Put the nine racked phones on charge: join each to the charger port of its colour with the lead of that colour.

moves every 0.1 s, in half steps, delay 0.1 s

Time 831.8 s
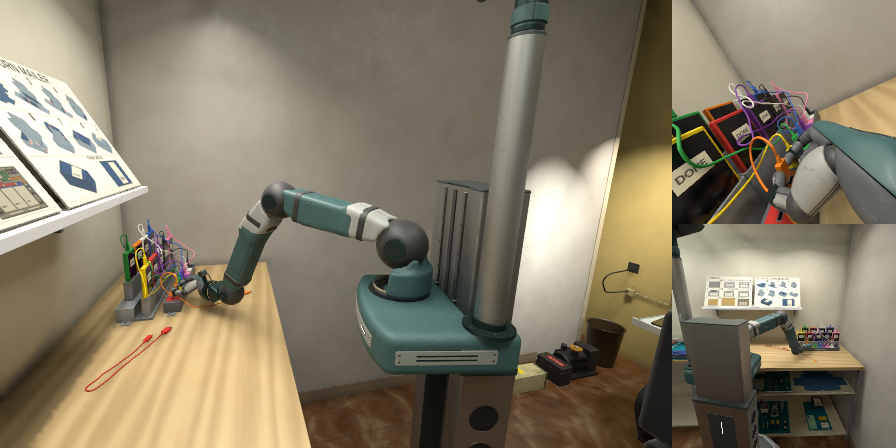C512 R368614508404526485483492598004t519533607i518560607m506545563e465531466

hold
hold
hold
R500498500
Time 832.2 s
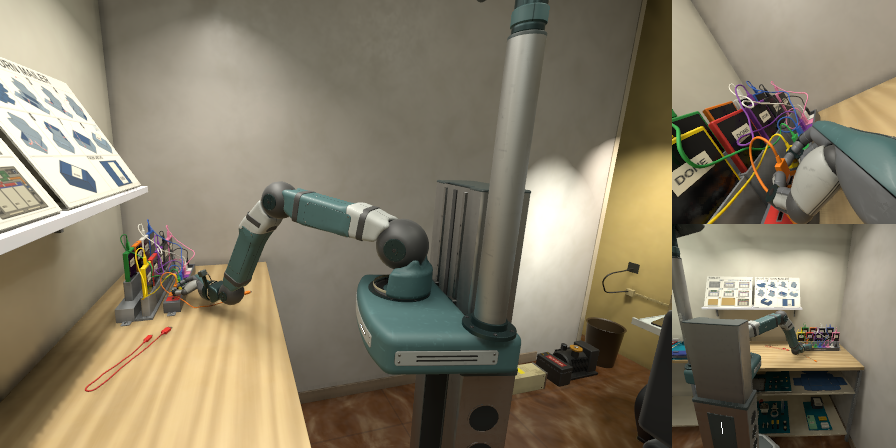C512 R368614508404526485483492598004t519533607i518560607m506545563e465531466

R500492500502500499500
R500492500506498494500t500512494i502489495
R502494499509498489500
R503498501510498486500
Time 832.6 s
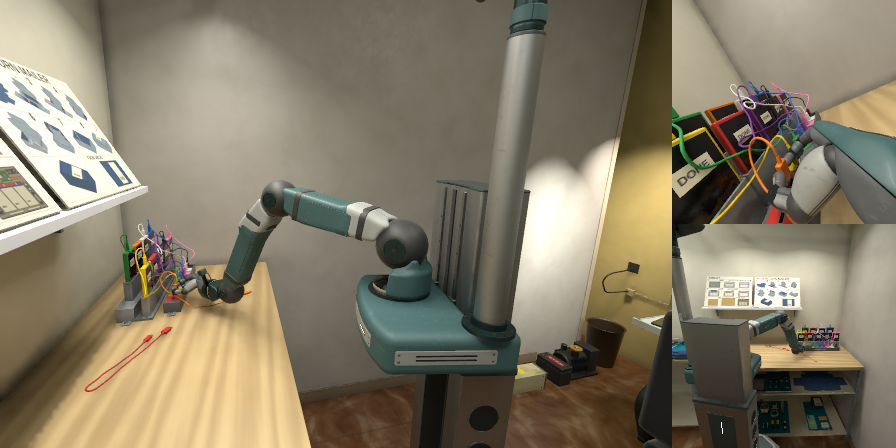C512 R368613508405529485482489598004t519533607i518560608m506545563e465528466

R501498502512498486500
R500500500508498491500
hold
hold
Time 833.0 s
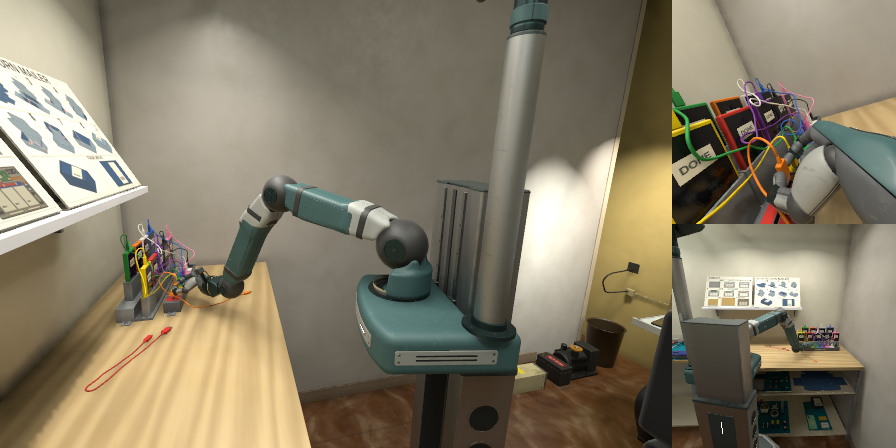C512 R369613508408537486479485597004t519533607i518560608m506545563e466527466

hold
hold
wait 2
R500500500495500491500
R500500500493500483500
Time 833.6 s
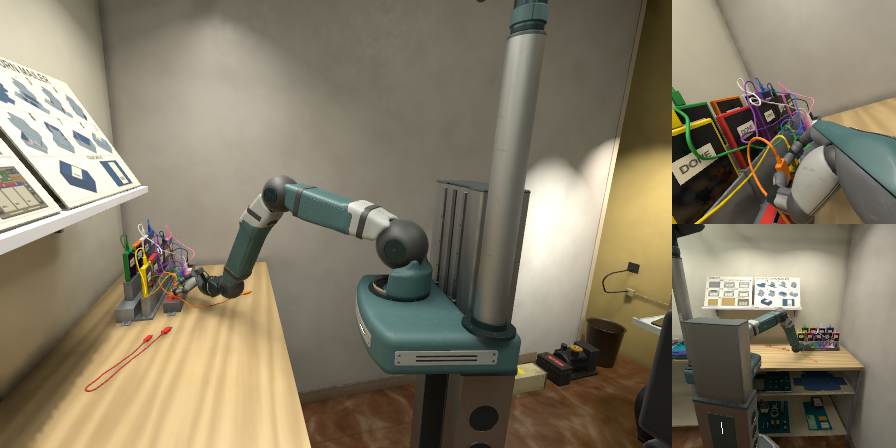C512 R369613508409538486479485597004t519533607i518560608m506545563e466527465

R500498500494500489500
hold
R500500500499500498500
hold
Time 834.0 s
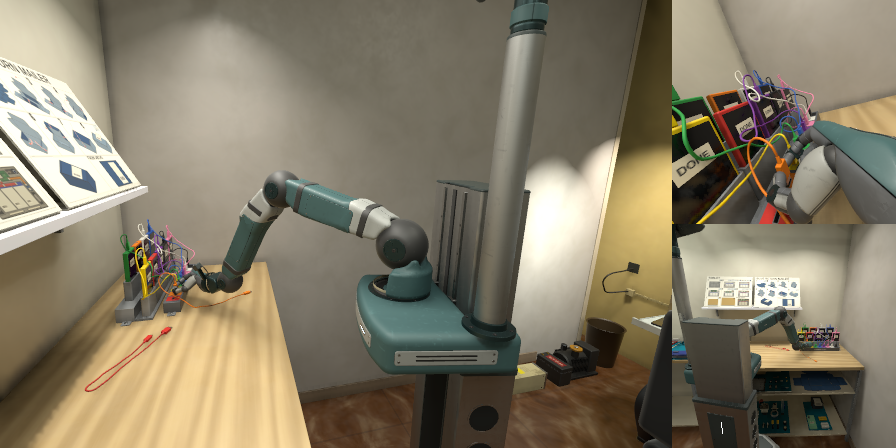C512 R369613508411543485478490597004t519533607i518560608m506545563e466523465

hold
hold
hold
R498502501t501513493i503487493
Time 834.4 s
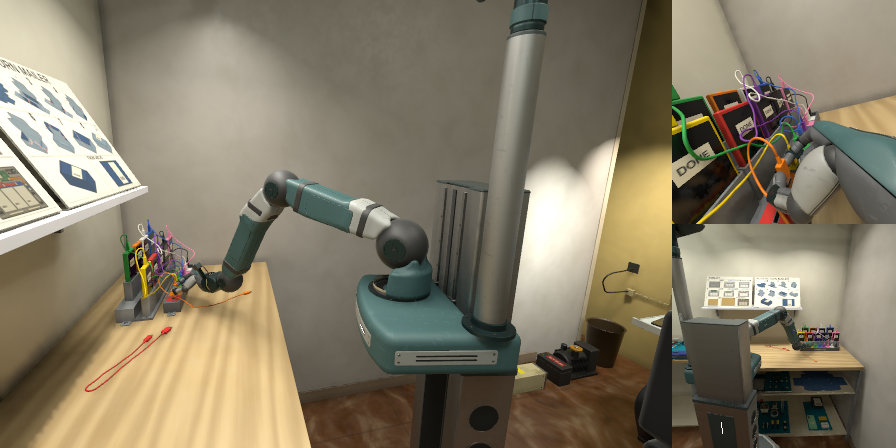C512 R369613508411544484478490597004t519533607i518560608m506545563e466523465

R498504501t501514492
R498506501i502487492
R500506500
R500508500
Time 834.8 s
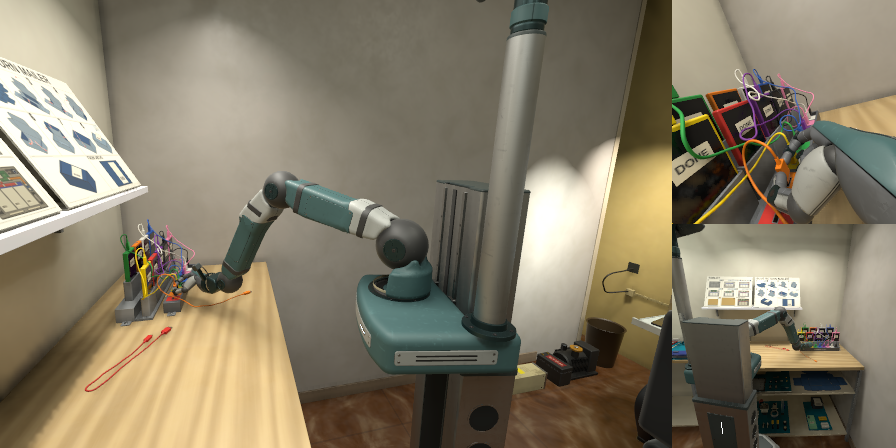C512 R369614508411544485478490597004t518533607i518560608m506545563e466524465

R498510501
R498510501
R497510499
R499510498
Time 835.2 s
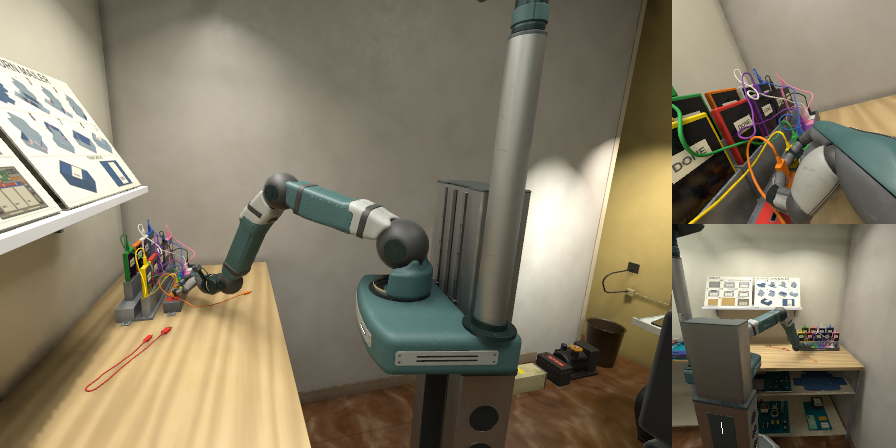C512 R369615508411543485478490597004t519533607i518559608m506545563e466525465

hold
hold
R498508501
R496508499
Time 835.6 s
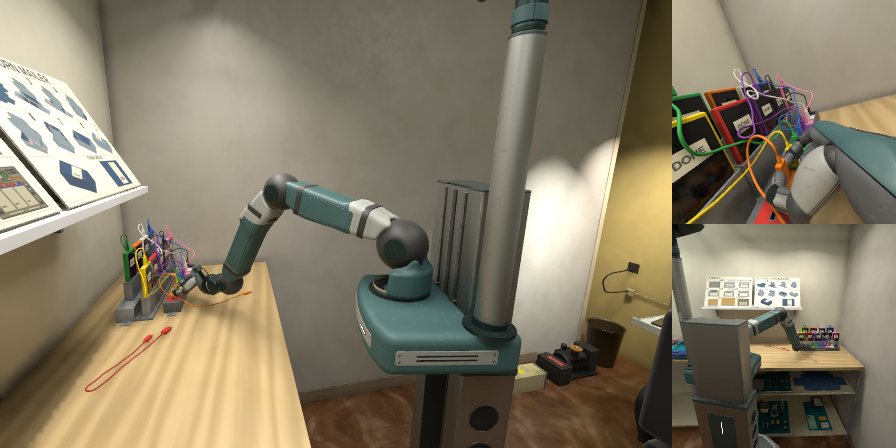C512 R369615508411543485478490597004t520533607i518559608m506545563e466525465

R495508497
hold
R497508499
hold
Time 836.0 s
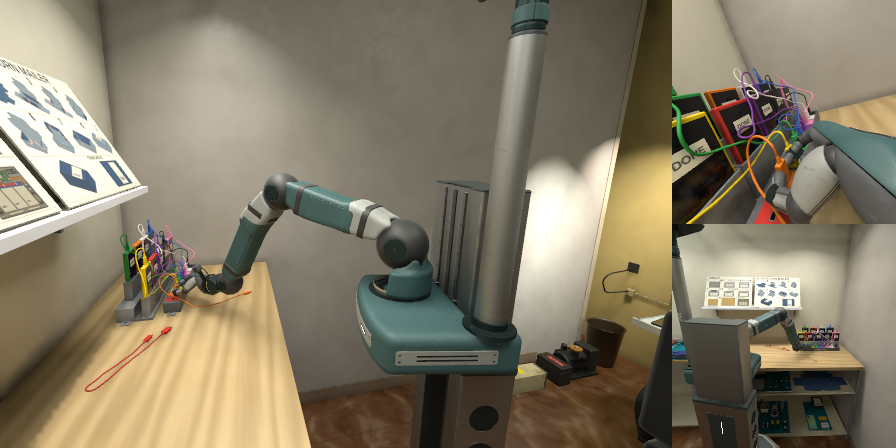C512 R369615509411543485478490597004t520533607i518559608m506545563e466525465

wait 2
R497510499t500520489i503483490
R495514497t501521488i504482489
R495516497t500521487
R495518497i503482488
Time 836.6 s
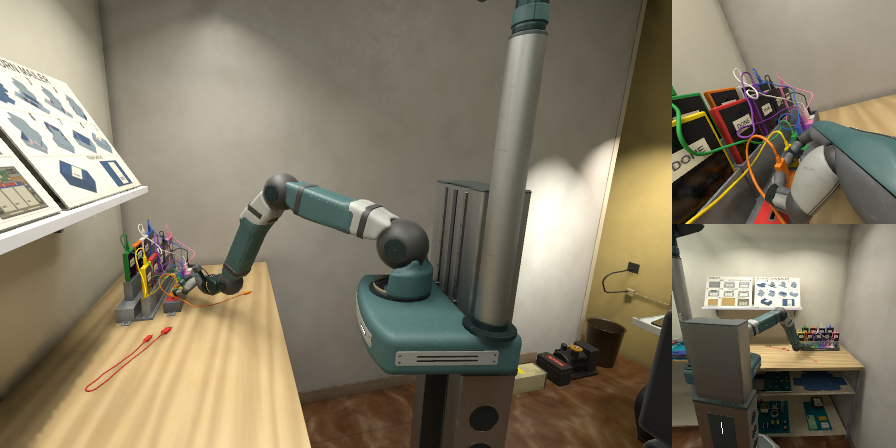C512 R369615508411543485478489597004t520533607i519559608m506545563e466526465

R495522497501498497500
R495524497
hold
hold
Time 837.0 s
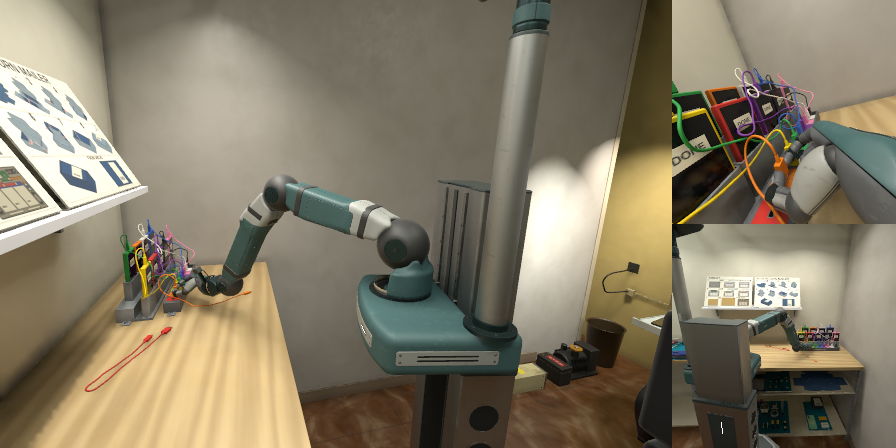C512 R369616508411543485478488597004t521533606i519559608m506545563e466526466

hold
R493522498t500523486i503480487
R493526498499500496500
R493528498t500524485i504480486
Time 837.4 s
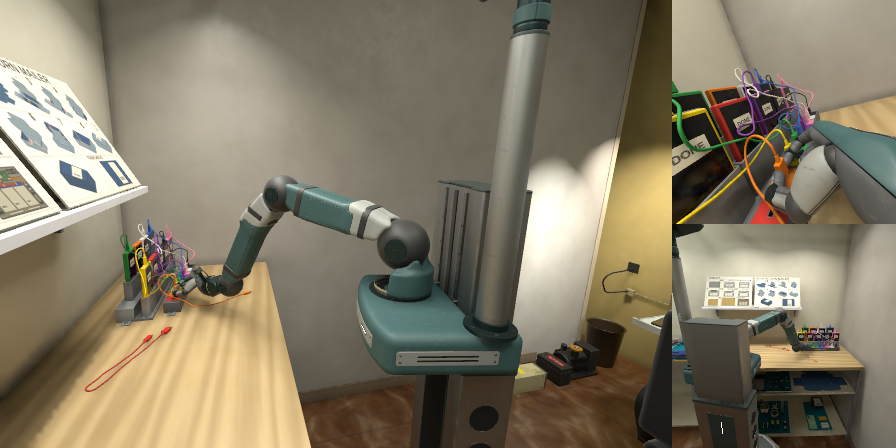C512 R369616508411543485478488597004t521533607i519559608m506545563e466527466

R493530498499498496500
R491532497
R492534496499498496500
hold
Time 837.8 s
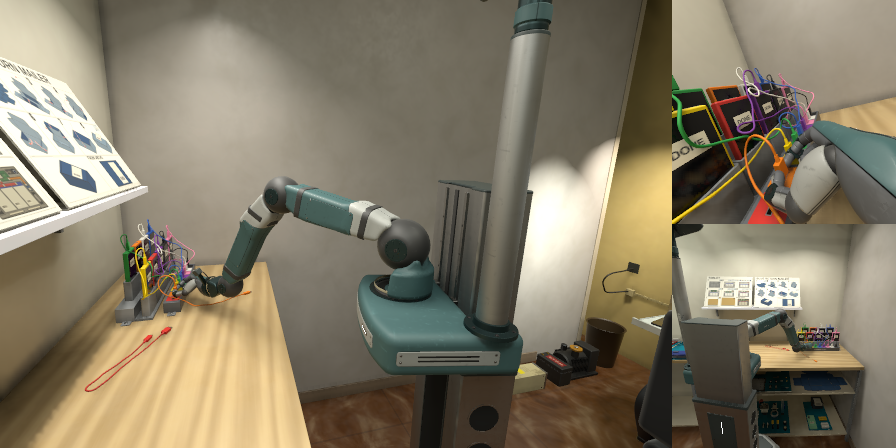C512 R368616509411544486477486596004t521533607i518559608m506545563e465528466

hold
hold
R493518498
R497508499
R497500499495500497500
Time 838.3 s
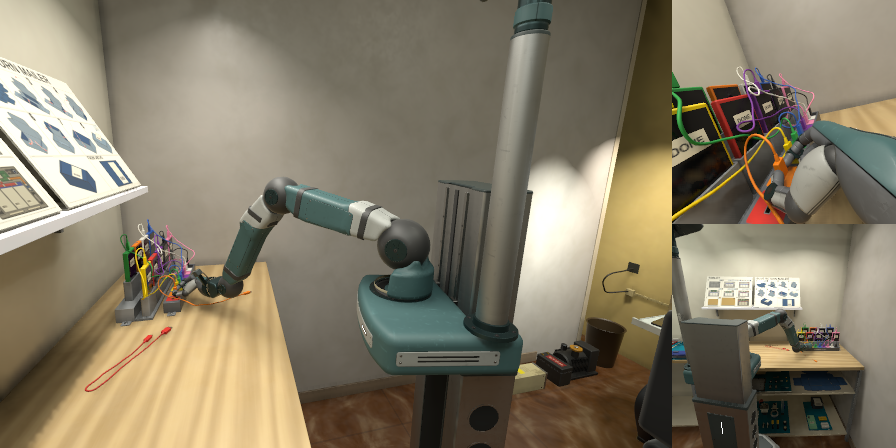C512 R369617509412545486477486596004t522533607i518559608m506545563e466527466

R500494500
R500492500t499519489i504485490m500499503
Rt497506497i501497496m500498507
Rt497498499i500505499m500500508
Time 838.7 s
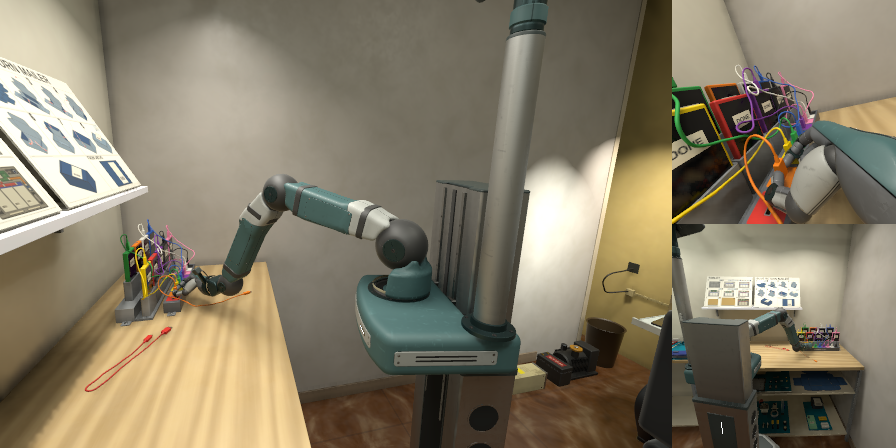C512 R369616509412546485477488597004t521533608i518559609m506545564e466526466

Rt497496499i500506499m500499509
Rt497496499i499507500m500500506
Rt498497499i499506500
Rt499499499i499502500
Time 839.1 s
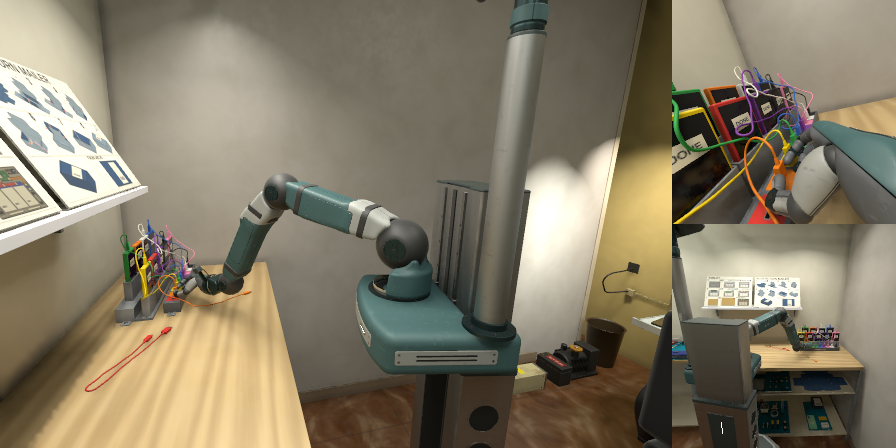C512 R369616509412545485478488597009t518529607i518564607m506543573e466525466

R502498499500500500500t500497500i500504500
R516486503500502500500
R534470508500504500500i500502500
R548460512500506500500
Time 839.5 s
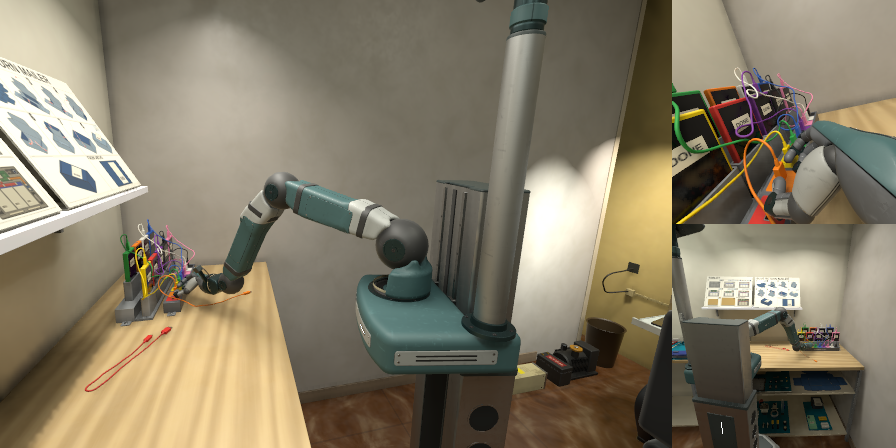C512 R370614509412545486478488597014t517527606i517568607m506544574e467524466

R555456516500506500500t500501500
R562452524502508499500t500504499i500496499m500500499
R568448531503508495500t500502500i500497500m499500500
R565460534509506482500t501505498i501495498m500500499
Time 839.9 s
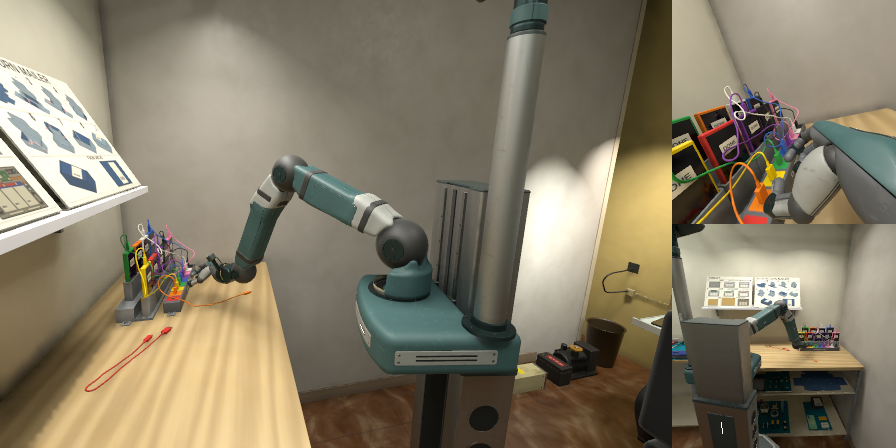C512 R384604514412546491484487598013t517528606i517567607m506544574e475508467

R559480534518500469500t500499500i500500501m500500501
R546498532522492457500t500503499i500496499m500500499
R539508530523488453500t500497501i500501501m500500501
R536512527522484451500t500499501i500501501
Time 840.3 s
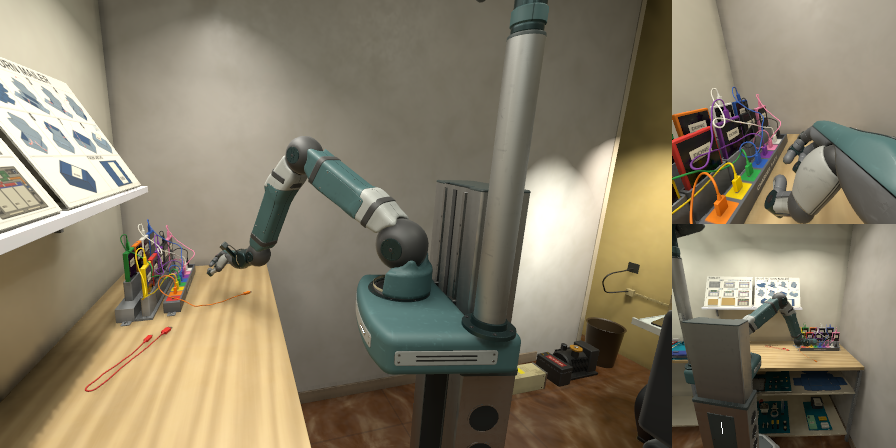C512 R396601521426567497477479595009t517530605i518564607m506543574e482499468

R533514525520480452500t500498501m500500501
R533516525518478452500
R533516525518476452500
R533516523517474453500
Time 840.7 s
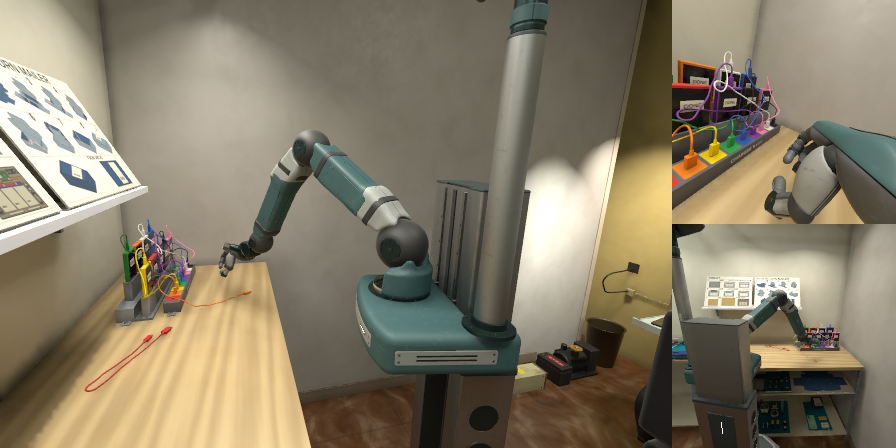C512 R404605527454589500456477587012t517528606i518566608m506543574e486497469

R534516523515472453500
R534518521513470454500
R533518519512468458500
R528516516509470463500
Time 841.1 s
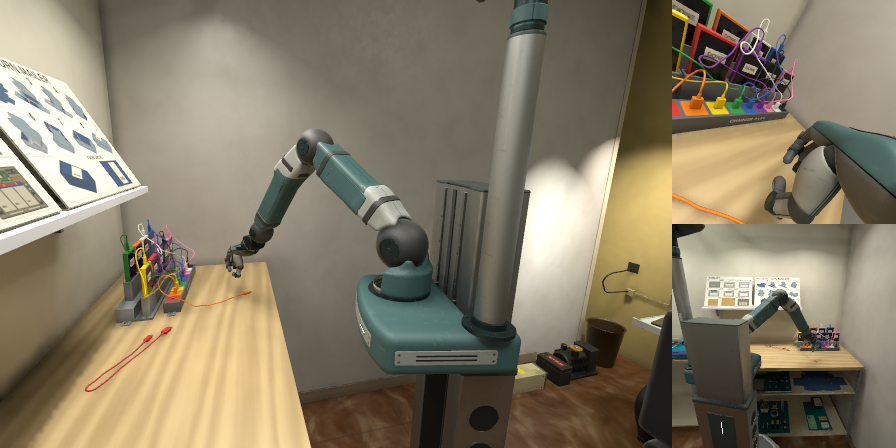C512 R413609531486599504432487572012t517528606i518566608m506543574e487497471

R523512514506476473500
R513506508503486484500
hold
hold
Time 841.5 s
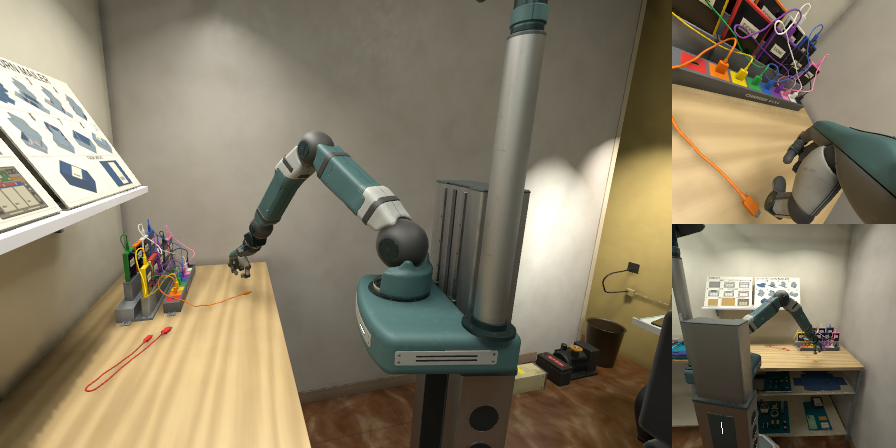C512 R417611534502600507421497561012t517528606i518566608m506543574e488498473

R500500500
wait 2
R526502496502500499500
R549504491
R555514489503500497500
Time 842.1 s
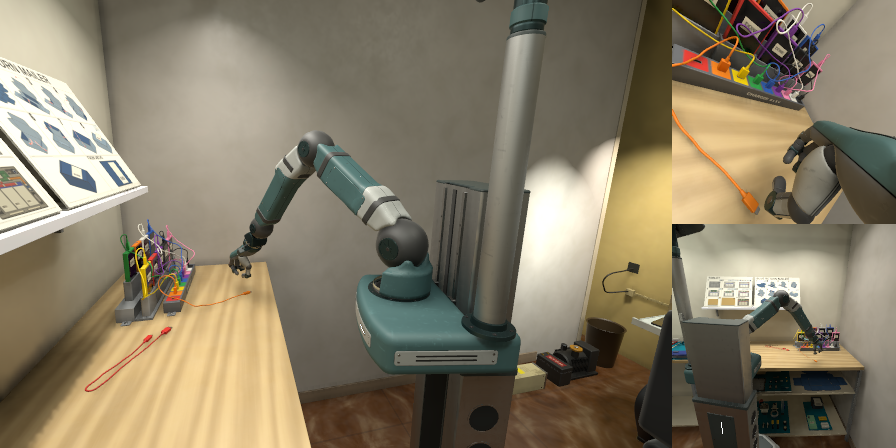C512 R421612533503600508421497561012t517528606i518566608m506543574e490495472

R546528492
R524540497
R508544500
R502528499500500500500
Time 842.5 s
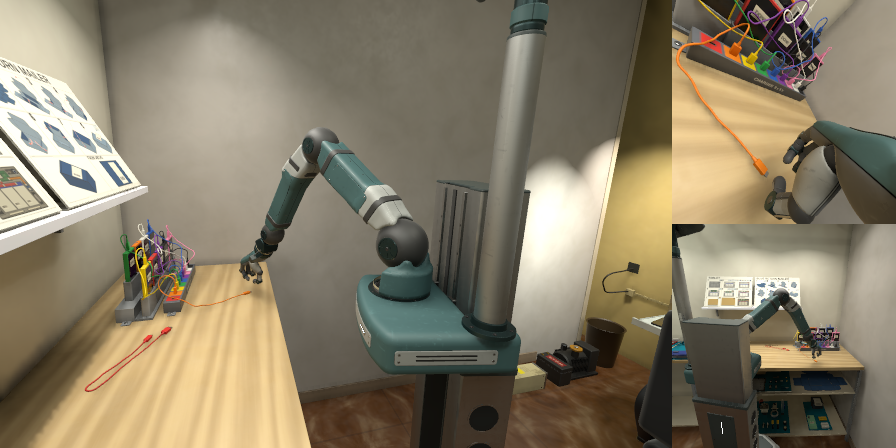C512 R429617532504599510421497561012t517528606i518566608m506543574e490496473

R500510500
hold
hold
hold
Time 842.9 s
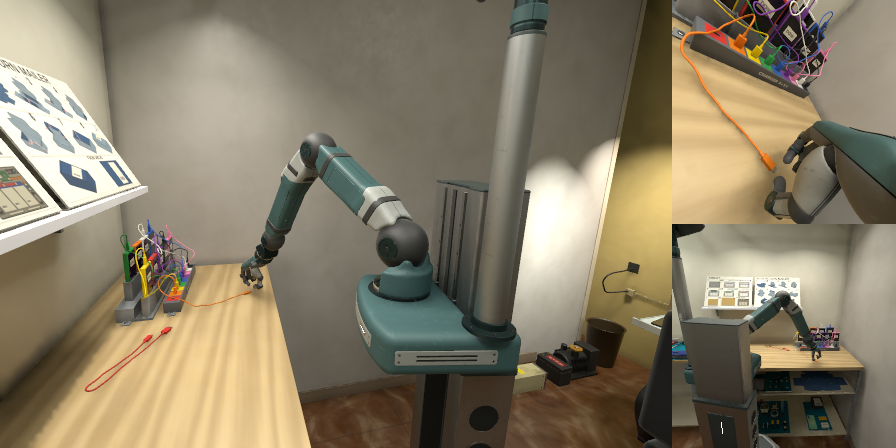C512 R429621532504599510421497561012t517528606i518566608m506543574e489498475

R487508498500498500500t500501499i500498499
R475516493500496500500t500504499i500496499m500500498
R473522494500496500500t500501500i500499500m500500499
R479524494500496500500t500503499i500498499m500500498
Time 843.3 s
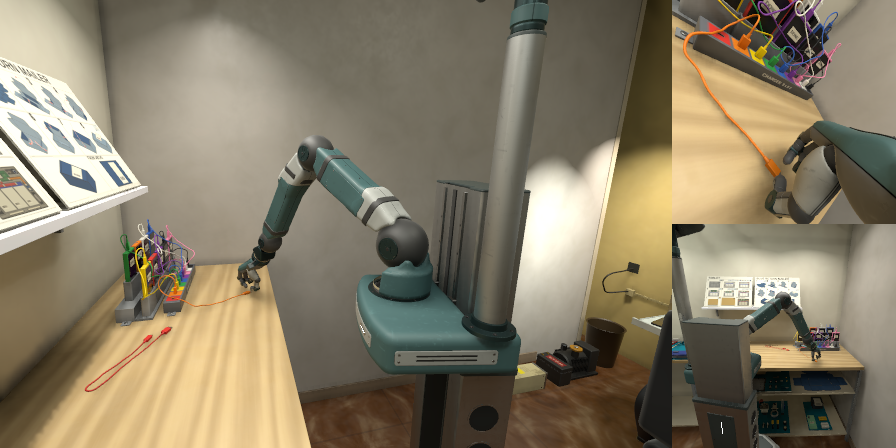C512 R425624531504599510420497559008t517530606i518564607m506543573e486501475

R488526495t500499500i500499500m500500501
R496524499t500501499i500497499m500500499
R500514500t500500501i500499501m500500502
Rt500501500i500499500m500500501
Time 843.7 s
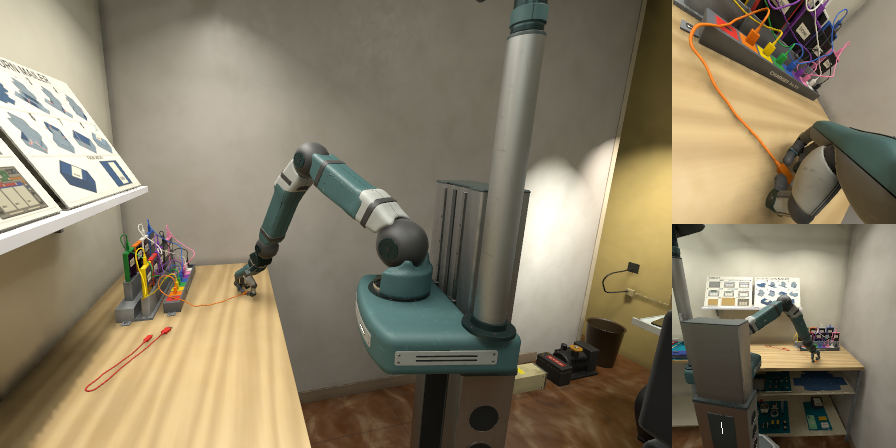C512 R423628531504599510419497559007t517531605i518562607m506543573e485505476

Rt501503500i501497500m500500498
Rt501504499
Rm500500497
Ri500497500m500500497
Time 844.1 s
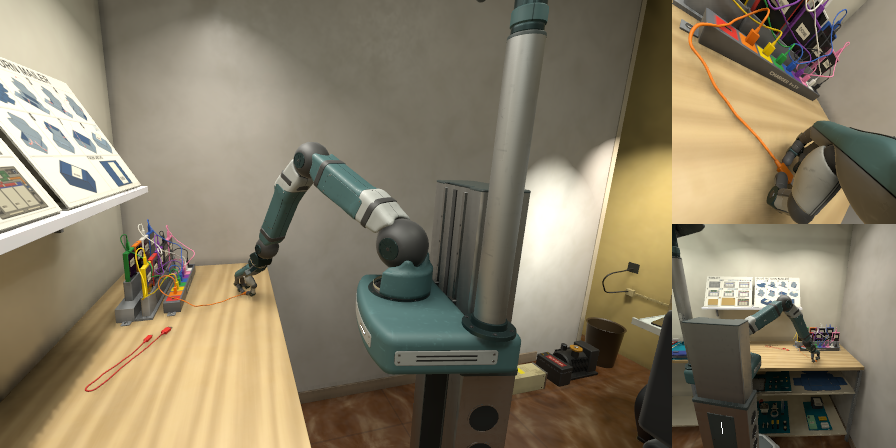C512 R423628531504599510419497559003t518534605i519560606m506543571e485505476

Rt500502500m500500497
Rm500500497
Rt500502500i500497500m500500497
Rt500502499m500500497
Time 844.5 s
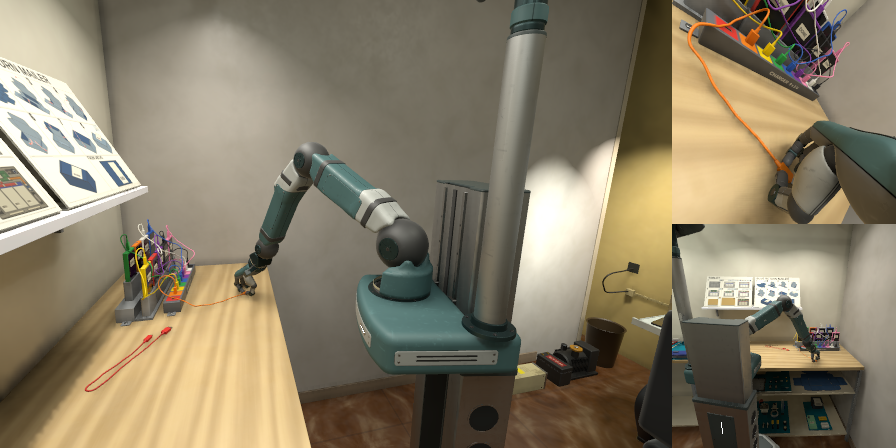C512 R423628531504599510419497559001t518535605i518559606m506543568e484505476

R502502499t500503499m500500497
R502500499m500500497
Ri500497499m500501498
Ri501496499
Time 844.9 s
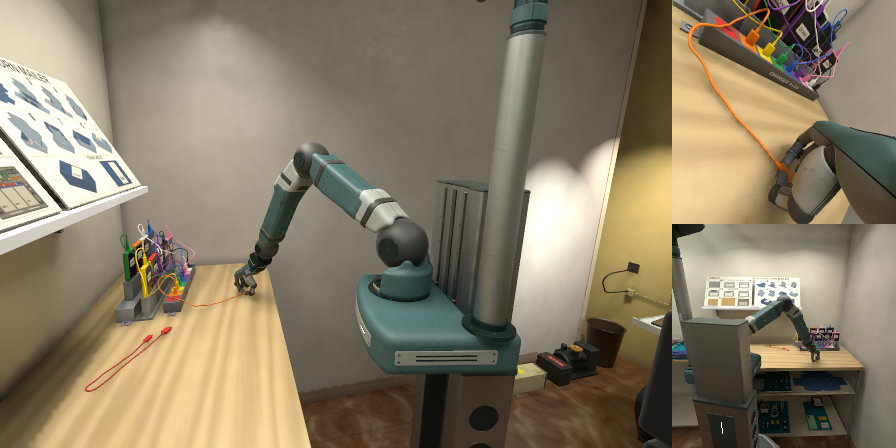C512 R423627531504599510419497559001t518535605i518559607m506543564e485505476

Rm500501499
Rm500501499
Rt500504499
hold
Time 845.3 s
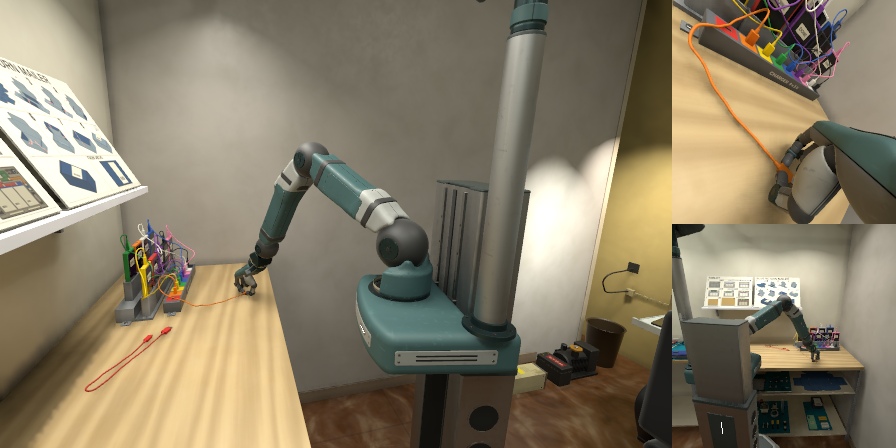C512 R423627531504599510419497559001t518535606i519558607m506545563e485504476

hold
Rt501506497i501494497m500500501
R500504500t501508496i501492496
hold
hold
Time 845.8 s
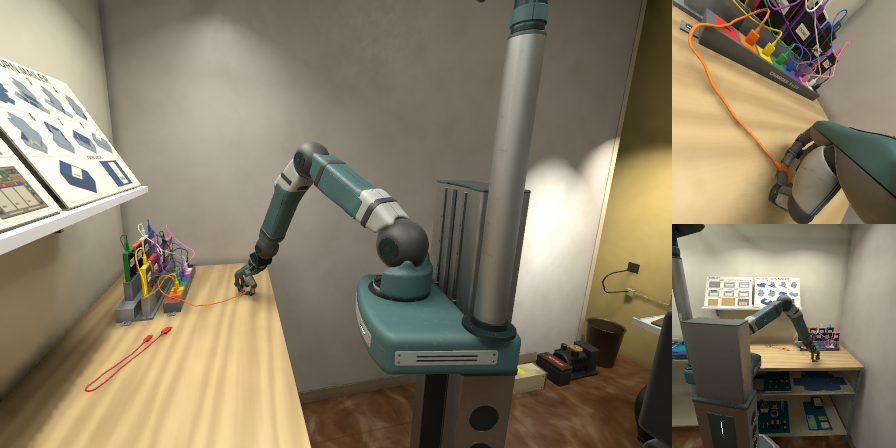C512 R423627531504599510419497559001t517535606i518558607m506545563e485505476

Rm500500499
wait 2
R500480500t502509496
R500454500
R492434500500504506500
